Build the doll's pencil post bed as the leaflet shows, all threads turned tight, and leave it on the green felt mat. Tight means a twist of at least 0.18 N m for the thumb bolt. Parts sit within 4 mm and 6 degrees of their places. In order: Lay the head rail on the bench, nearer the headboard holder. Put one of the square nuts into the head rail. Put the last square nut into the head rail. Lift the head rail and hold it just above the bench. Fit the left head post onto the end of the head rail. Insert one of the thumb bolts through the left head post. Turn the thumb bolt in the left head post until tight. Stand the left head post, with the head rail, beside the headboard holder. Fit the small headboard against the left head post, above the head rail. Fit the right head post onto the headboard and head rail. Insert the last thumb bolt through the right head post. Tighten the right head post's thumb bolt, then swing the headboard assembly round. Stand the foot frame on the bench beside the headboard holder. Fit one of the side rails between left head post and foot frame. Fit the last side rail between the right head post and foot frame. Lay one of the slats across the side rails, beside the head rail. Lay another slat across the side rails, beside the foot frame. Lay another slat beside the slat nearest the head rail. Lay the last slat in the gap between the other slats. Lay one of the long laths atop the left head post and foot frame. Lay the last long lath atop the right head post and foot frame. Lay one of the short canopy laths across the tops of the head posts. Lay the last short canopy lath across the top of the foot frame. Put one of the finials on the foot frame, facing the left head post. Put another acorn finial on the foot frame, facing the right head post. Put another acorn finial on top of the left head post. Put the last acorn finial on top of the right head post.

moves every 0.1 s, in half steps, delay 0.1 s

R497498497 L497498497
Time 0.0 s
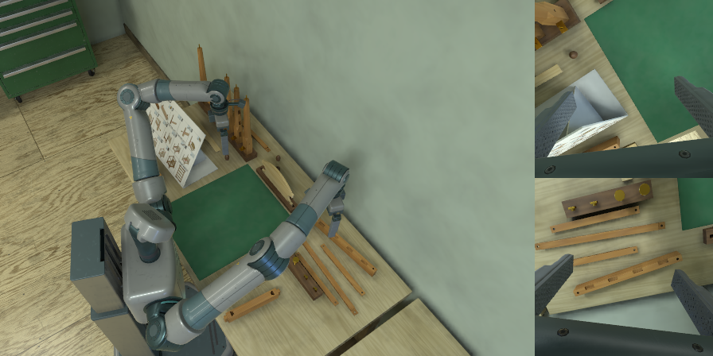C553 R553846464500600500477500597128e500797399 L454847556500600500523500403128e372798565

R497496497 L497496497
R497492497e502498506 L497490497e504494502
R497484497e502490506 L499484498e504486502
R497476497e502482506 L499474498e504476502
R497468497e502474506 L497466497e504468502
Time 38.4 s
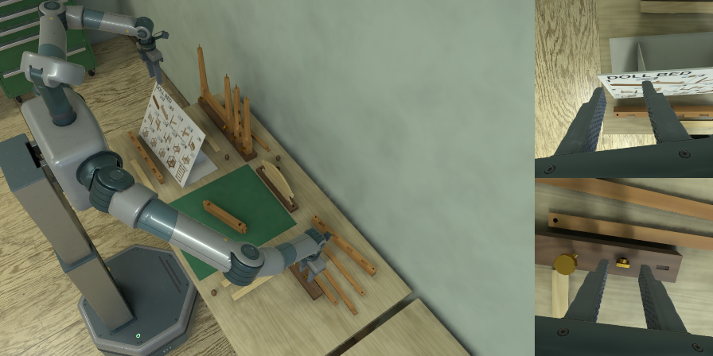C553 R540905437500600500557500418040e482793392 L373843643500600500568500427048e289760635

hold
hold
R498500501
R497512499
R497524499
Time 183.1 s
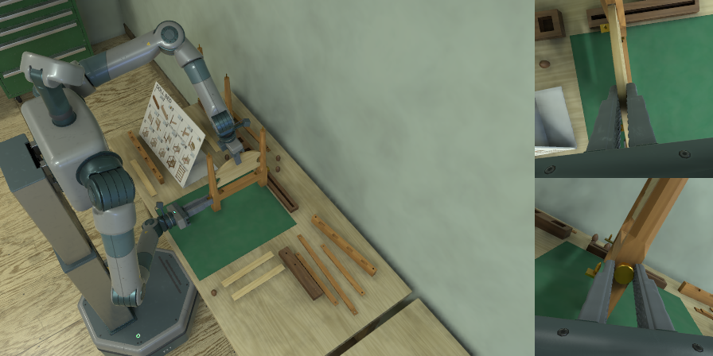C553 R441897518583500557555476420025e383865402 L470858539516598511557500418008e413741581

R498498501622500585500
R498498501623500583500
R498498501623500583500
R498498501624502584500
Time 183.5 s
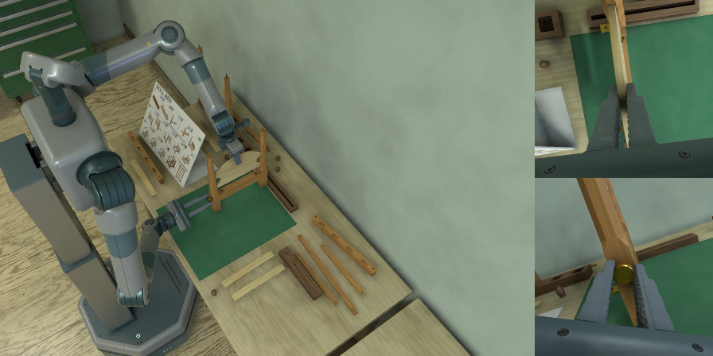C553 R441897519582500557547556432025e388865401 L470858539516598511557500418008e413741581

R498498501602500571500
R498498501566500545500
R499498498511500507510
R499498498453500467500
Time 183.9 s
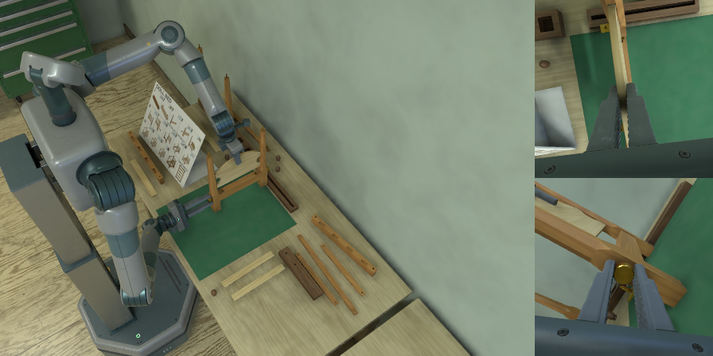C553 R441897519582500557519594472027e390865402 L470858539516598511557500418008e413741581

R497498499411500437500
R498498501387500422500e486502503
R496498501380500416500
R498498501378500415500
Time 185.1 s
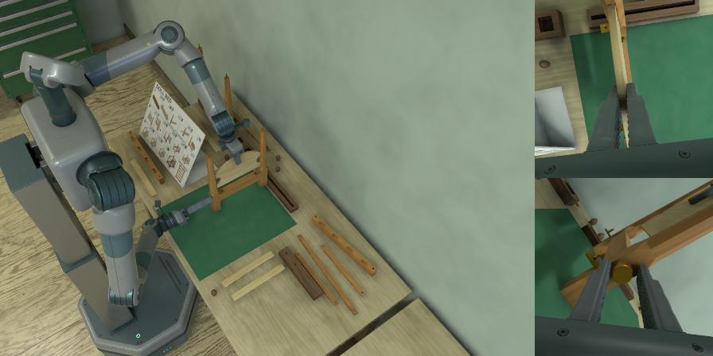C553 R441896519582499557530416456035e380865402 L470858539516598511557500418008e413741581

R498498501489500493465
R498498501547500533500
R498498501589500563500
R498500501611500578500
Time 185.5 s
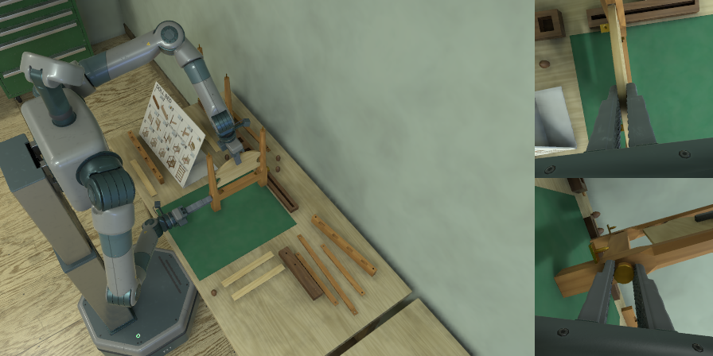C553 R441896519582500557528413459025e379865402 L470858539516598511557500418008e413741581

R498500501620500584500
R498500501621500583500
R498498501624500584500e536500500
R498498501622500585500
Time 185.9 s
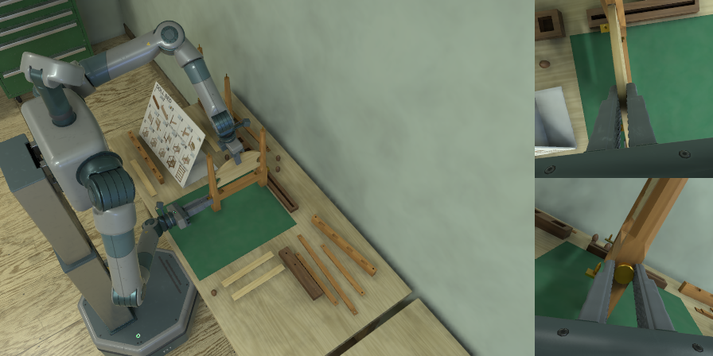C553 R441896519582500557555476420025e383865401 L470858539516598511557500418008e413741581

R498498501622500585500
R498498501621500583500
R498498501623500583500
R498498501624502584500
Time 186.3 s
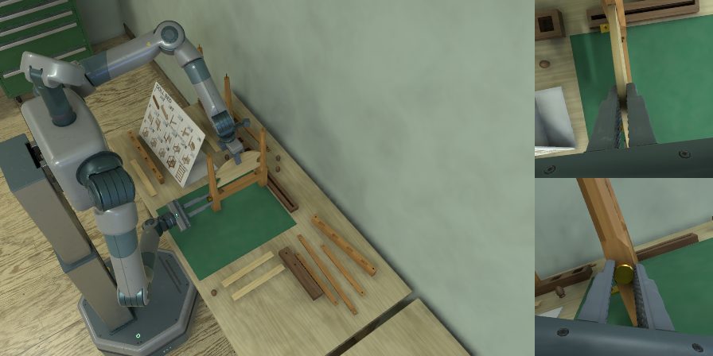C553 R441897519582501557547556431025e388865401 L470858539516598511557500418008e413741581

R497498499602500571500
R497498499566500545500
hold
hold
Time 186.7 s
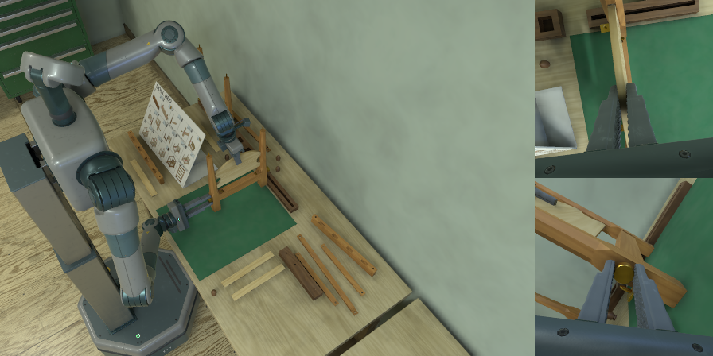C553 R441897519582501557519594472025e390865401 L470858539516598511557500418008e413741581

hold
hold
R498498501461500473510
R498498501422500446500e494500502
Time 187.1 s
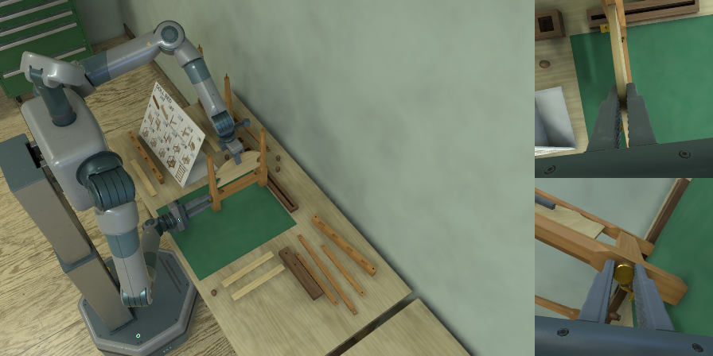C553 R441897519582500557518595474025e391865401 L470858539516598511557500418008e413741581

R498498501392500425500
R498498501383500417500
R498498501380500416500
R497498499378500415500
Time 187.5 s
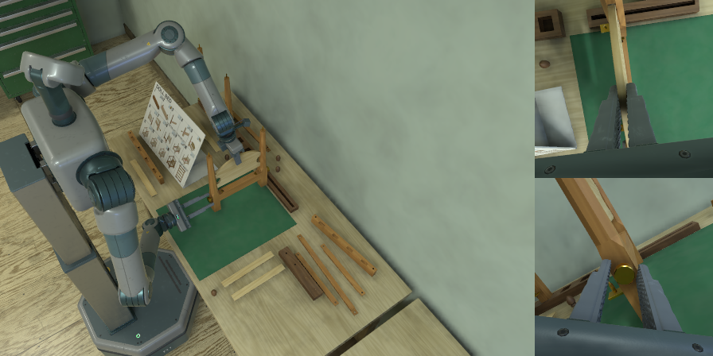C553 R442897519582500557548553430035e389865401 L470858539516598511557500418008e413741581

R497498499378500415500
R496498501378500415500e479500501
R498498501378500415500
R498498501378500415500
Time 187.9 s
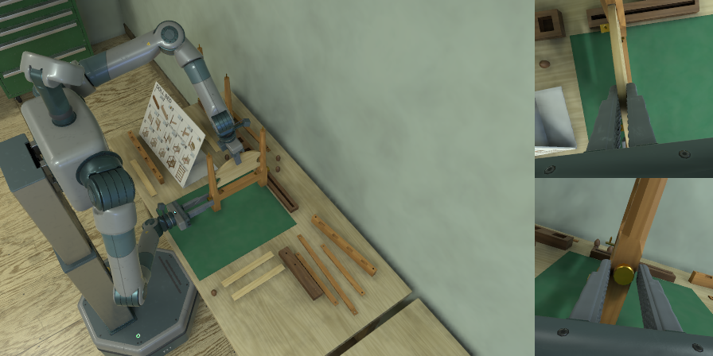C553 R441896519583500557554473421035e385865402 L470858539516598511557500418008e413741581

R497498499378500415500
R497498499384500419500
R496498499415500442500
R498498501459500472465
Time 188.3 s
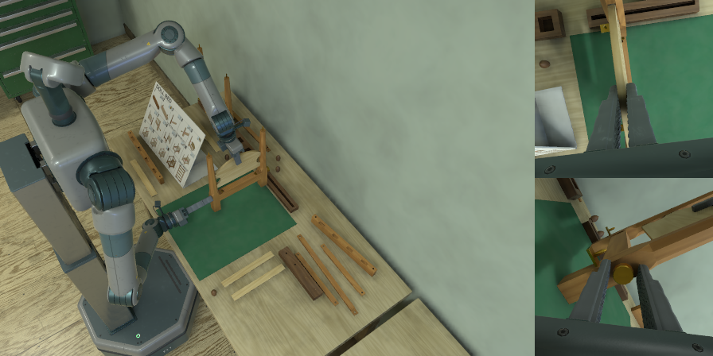C553 R441896519582500557526411462035e380865402 L470858539516598511557500418008e413741581

R498498501520500514500
R498498501569500548500
R498498501603500573500e537502498
R498498501616500581500
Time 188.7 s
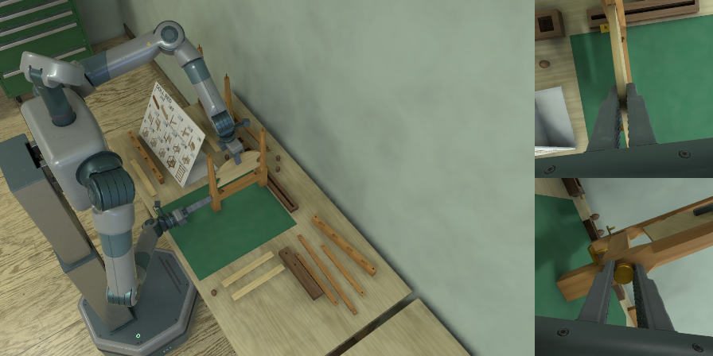C553 R441896519582500557532418453025e379865402 L470858539516598511557500418008e413741581

R498498501621500583500
R498498501623500583500
R498498501624500584500
R498498501622500585500
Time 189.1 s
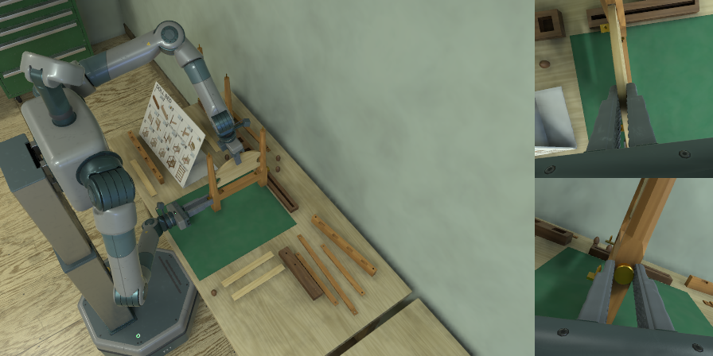C553 R441896519582500557556486418025e385865401 L470858539516598511557500418008e413741581

R498498501622500585500
R498498501621500583500
R498498501623502583500
R498498501616502579500
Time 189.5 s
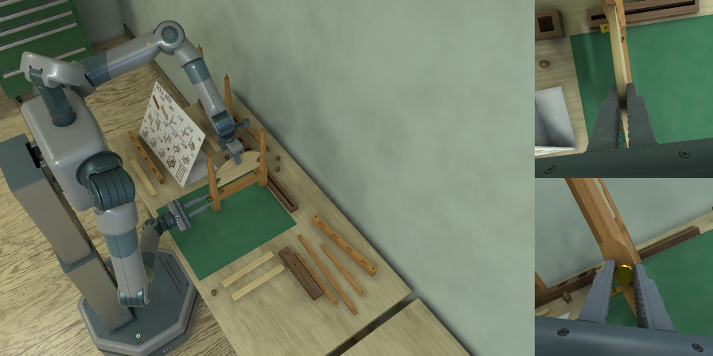C553 R441896519582501557543564437025e388865401 L470858539516598511557500418008e413741581

R498498501585500558500
R498498501541500528510
R500498500481500487500e506500500
R499498498431500452500
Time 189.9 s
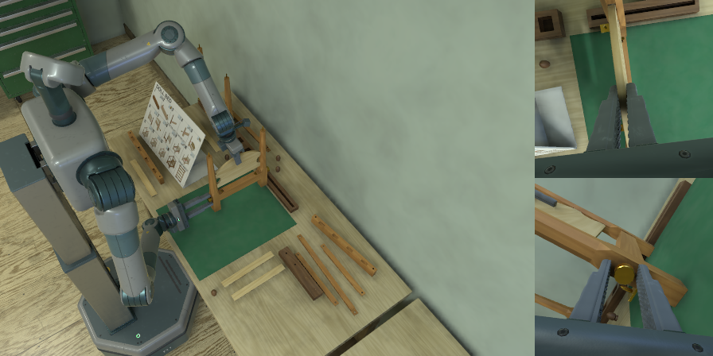C553 R441896519582500557519594471035e390865402 L470858539516598511557500418008e413741581

R497498499397500427500
R497498499383500417500
R498500501379500417500
R496500501379500417500
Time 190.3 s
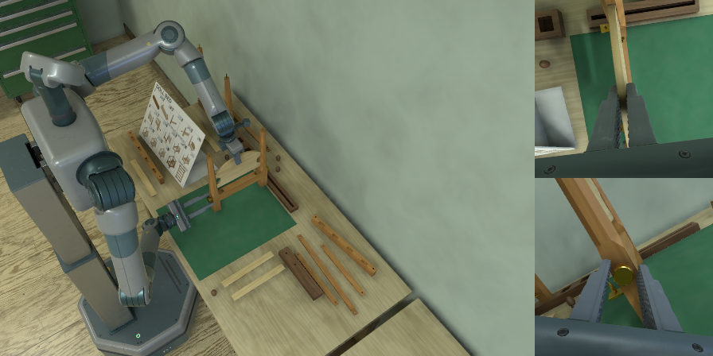C553 R442896519583500556548553430035e389865402 L470858539516598511557500418008e413741581

R498498501378500415500e481500500
R498498501378498415500
R497498499376500416500
R497498499378500415500
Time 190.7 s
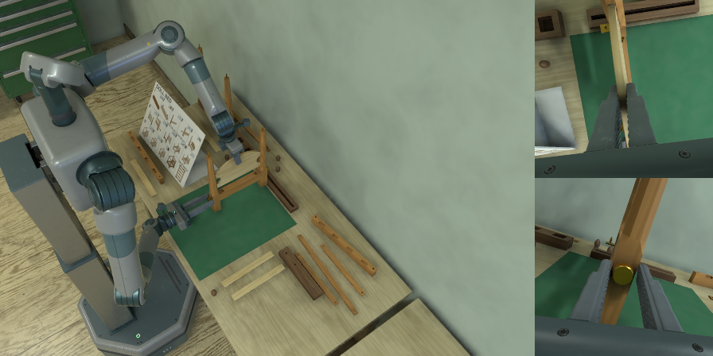C553 R442896519582500557554473421035e385865402 L470858539516598511557500418008e413741581

R496498499378500415500
R498498501384500419500e477498501
R498498501415500442500
R498498501459500472465
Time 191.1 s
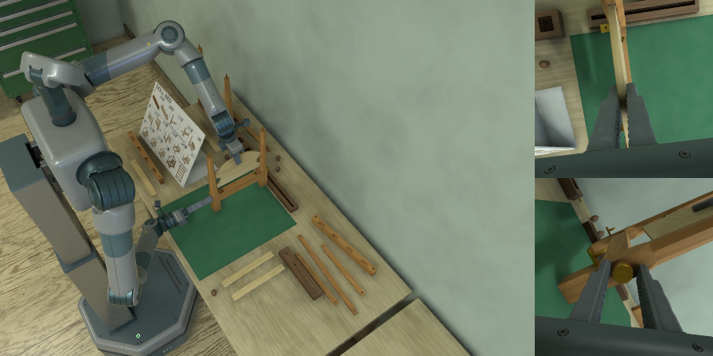C553 R441896519582500557526411462035e380865402 L470858539516598511557500418008e413741581

R498498501520500514500
R498498501569500548500
R498498501602500571500
R498498501616500581500
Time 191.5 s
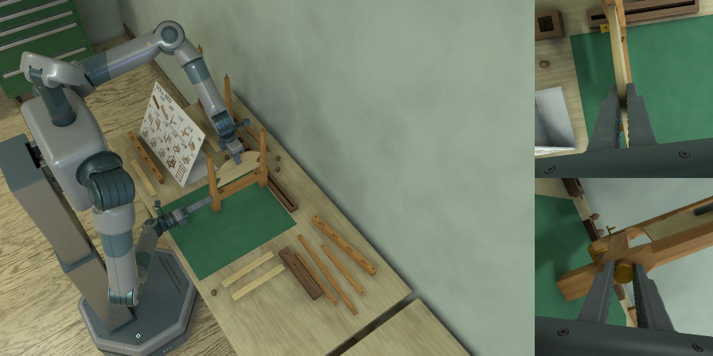C553 R441896519583500556532418453025e380865402 L470858539516598511557500418008e413741581

R498500501621500583500
R498498501624500584500
R498498501624500584500
R498498501624500584500
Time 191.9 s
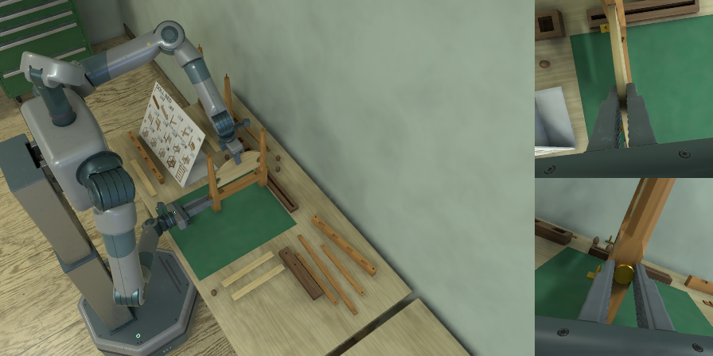C553 R441896519583500556556486418025e385865402 L470858539516598511557500418008e413741581

R497498499621500583500
R497498499621500583500e530500502
R498498501621500583500
R498498501616500581500
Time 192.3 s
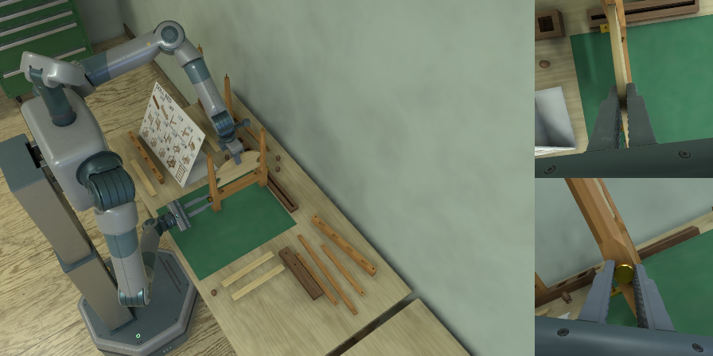C553 R441897519582501557543564436025e389865401 L470858539516598511557500418008e413741581

R498498501585500558500
R497498499549500532500
hold
hold
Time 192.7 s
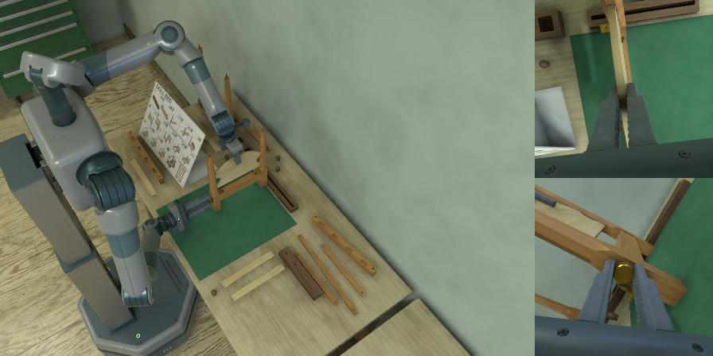C553 R441897519582501557518595473025e392865401 L470858539516598511557500418008e413741581

hold
hold
R498498501461500473510
R498498501422500446500
R498498501392500425500
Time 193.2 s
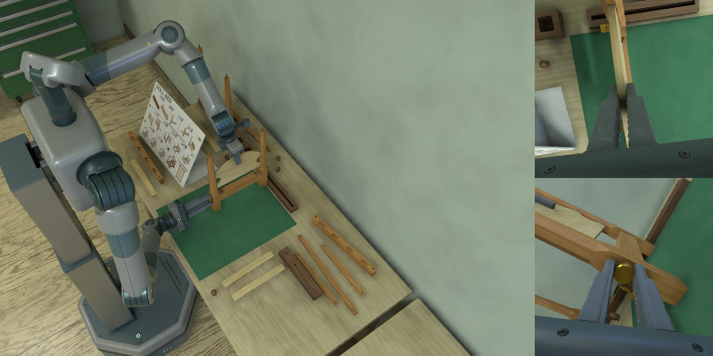C553 R442897519582500557520594471032e391865401 L470858539516598511557500418008e413741581

R497498499383500417500e484502501
R497498499380500416500
R497498499378500415500
R498498501378500415500
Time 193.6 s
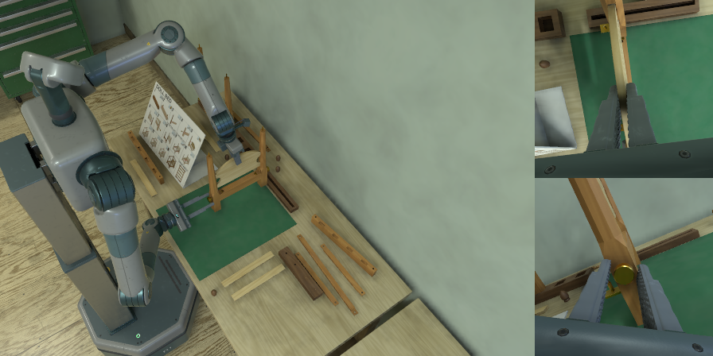C553 R441897519582500557551544426035e388865401 L470858539516598511557500418008e413741581

R498498501378500415500
R496498501378500415500e480500503
R497498499378500415500
R498498501378500415500
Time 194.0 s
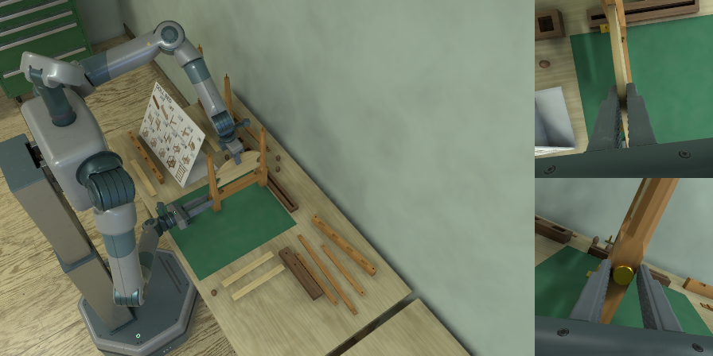C553 R441896519582500557552463423035e384865402 L470858539516598511557500418008e413741581

R498498501384500419500
R498498501415500442500
R497498499459500472465
R497498499520500514500
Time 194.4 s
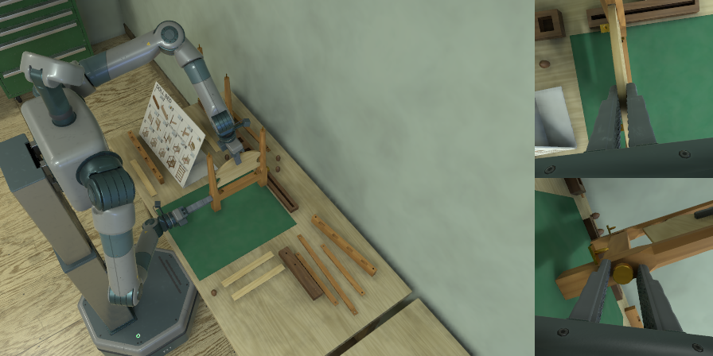C553 R441896519582500557523408467035e380865402 L470858539516598511557500418008e413741581

R498498501571500548500
R498498501602500571500
R498498501616500581500
R497500499621500583500
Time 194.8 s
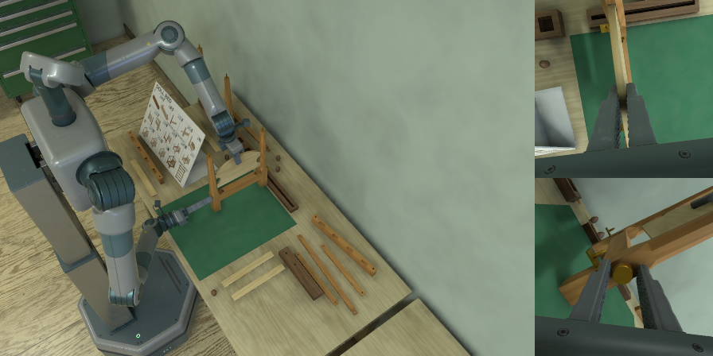C553 R441896519582500557537424446035e381865402 L470858539516598511557500418008e413741581

R498498501621500583500
R498500501621500583500e534502501
R498498501622500585500
R498498501622500585500
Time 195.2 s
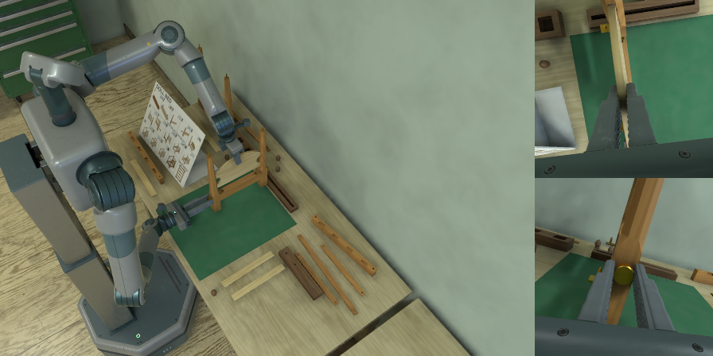C553 R441896519582500557557496418025e386865401 L470858539516598511557500418008e413741581

R498498501622500585500
R498498501622500585500
R498498501616500581500
R498498501585502558500
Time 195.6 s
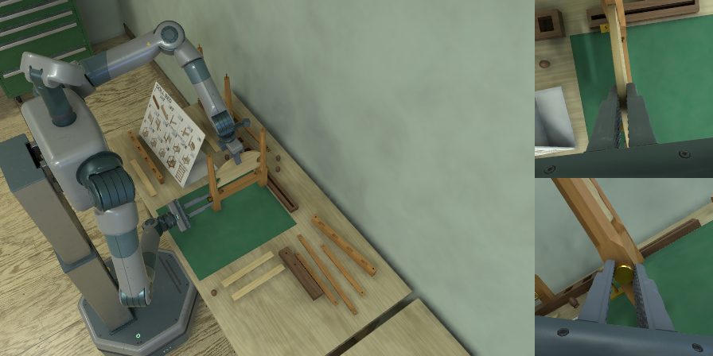C553 R441896519582501557539572442025e390865401 L470858539516598511557500418008e413741581

R497498499541502528510
R497498499480500486500
R497498499431500452500e498500501
R498498501397500427500
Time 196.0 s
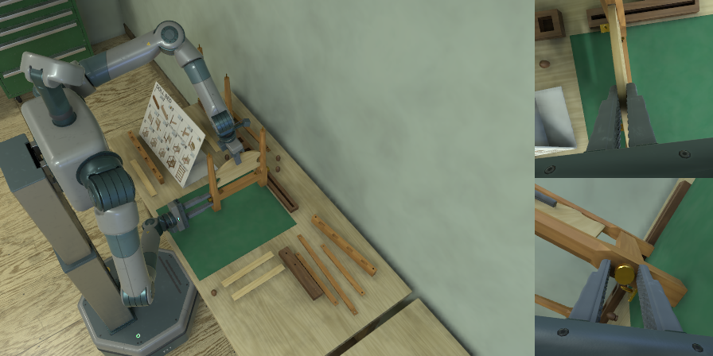C553 R441896519582501557521593469035e391865401 L470858539516598511557500418008e413741581

R498498501384500419500
R498500501379500417500
R497500499378500415500
R497500499378498415500
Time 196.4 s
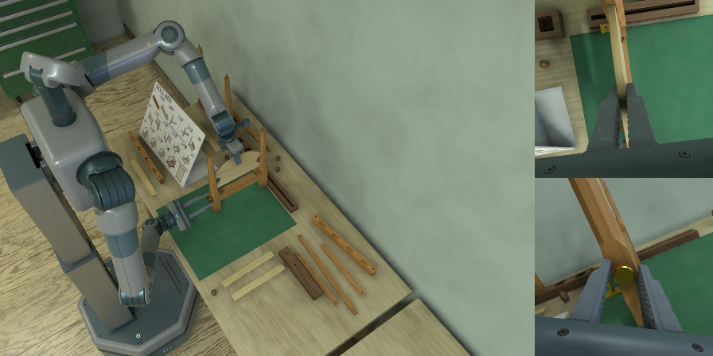C553 R441896519583500556550544426035e389866402 L470858539516598511557500418008e413741581

R498498501378500415500
R498498501378500415500
R498498501378500415500e478500503
R497498499376500416500
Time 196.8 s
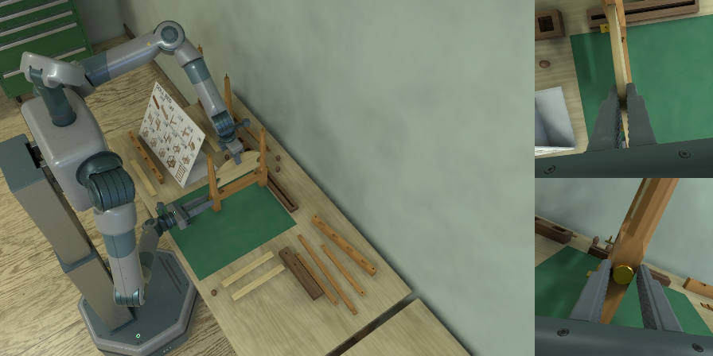C553 R441896519583500556552463423035e384866402 L470858539516598511557500418008e413741581

R498496501384500419500
R498498501415500442500
R498500501459500472465
R497498499520500514500
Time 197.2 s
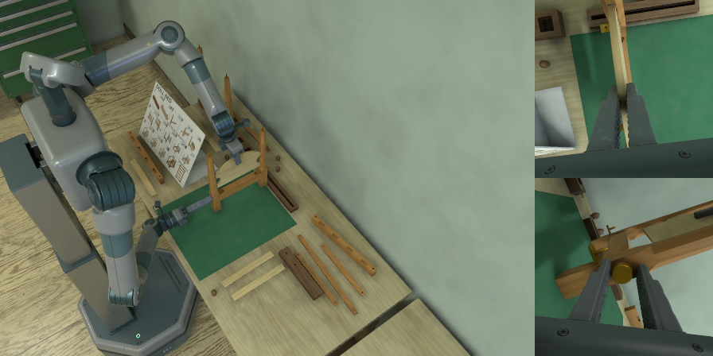C553 R441896519582500557523409467035e380865402 L470858539516598511557500418008e413741581

R497498499571500548500
R497498499604500570500
R498498501618500580500
R498498501621500583500
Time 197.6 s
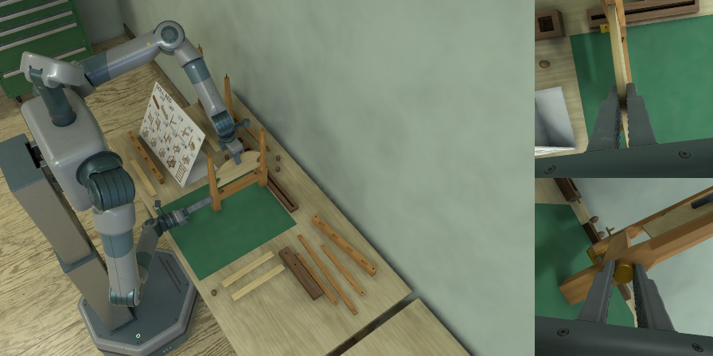C553 R441896519582500557537424446025e382865402 L470858539516598511557500418008e413741581

R498498501621500583500
R498498501621500583500e532500502
R497498499622500585500
R497498499624500584500
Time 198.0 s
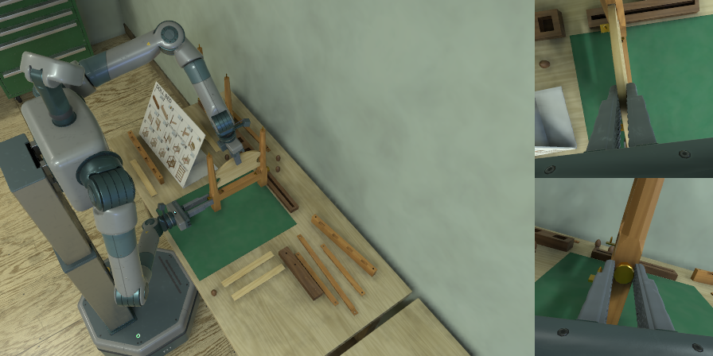C553 R441897519582500557557496418025e386865402 L470858539516598511557500418008e413741581

R497498499624500584500
R497498499622502585500
R498498501616500581500
R498498501583500558500
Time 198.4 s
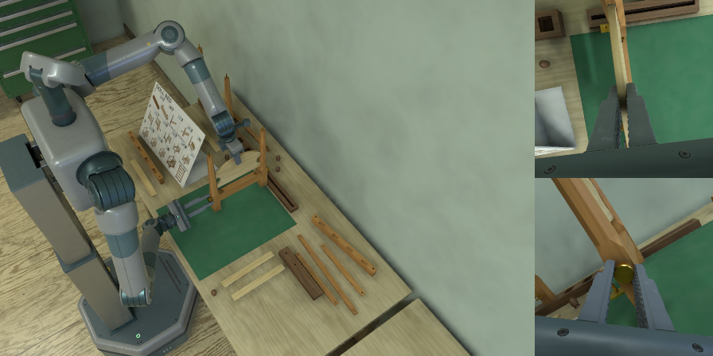C553 R441896519582500557539572443025e390865401 L470858539516598511557500418008e413741581

R497498499547500533500
hold
hold
hold
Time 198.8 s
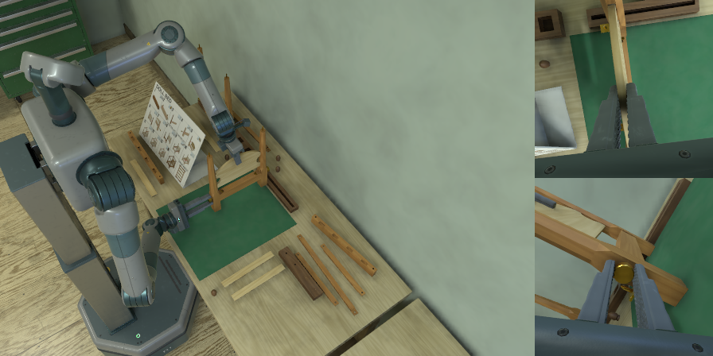C553 R441896519582501557517595474025e392865401 L470858539516598511557500418008e413741581

hold
R498498501461502473510
R498498501424500446500e493502504
R498498501394500424500
